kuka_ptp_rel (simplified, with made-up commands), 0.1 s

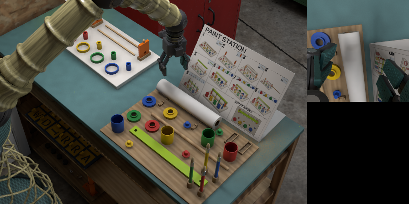R joints 135 18 10 96 -29 -43 -55, 788 -291 156, 0 0 -100, 95 -32 0, 80. Torso joints 618. Base. Camera -153 -1259 1407, 44 51 -73, 76 -65 0

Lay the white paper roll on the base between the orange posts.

PTP_REL {A1 0.08, A2 1.78, A3 0.04, A4 0.10, A5 -1.67, A6 -0.37, A7 -3.88}
